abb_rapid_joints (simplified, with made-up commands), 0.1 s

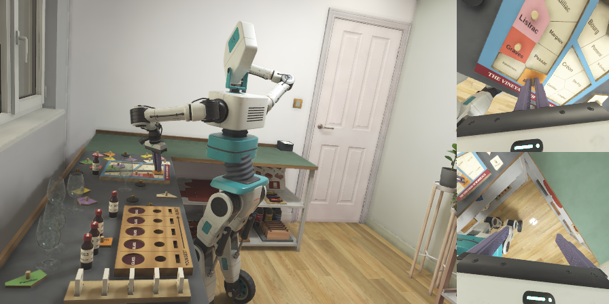R joints 18 124 12 115 -47 100 -152, 281 -373 423, 0 0 -100, 0 -100 0, 128. L joints 76 40 -99 99 -96 62 -33, 443 119 40, -1 -24 -97, 100 -3 0, 11. Torso joints 375. Base. Camera -868 1524 614, 51 -83 -22, -83 -54 13
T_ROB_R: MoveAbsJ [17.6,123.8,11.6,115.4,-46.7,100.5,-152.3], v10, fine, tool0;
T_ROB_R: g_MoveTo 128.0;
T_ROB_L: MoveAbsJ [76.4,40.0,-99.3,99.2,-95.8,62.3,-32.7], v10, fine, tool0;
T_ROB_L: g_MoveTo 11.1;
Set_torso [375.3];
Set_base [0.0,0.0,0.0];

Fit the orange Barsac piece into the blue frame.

T_ROB_L: MoveAbsJ [76.4,40.1,-99.3,99.2,-95.8,62.2,-32.7], v10, fine, tool0;
T_ROB_L: g_MoveTo 31.1;
Set_base [-0.1,0.0,0.0];
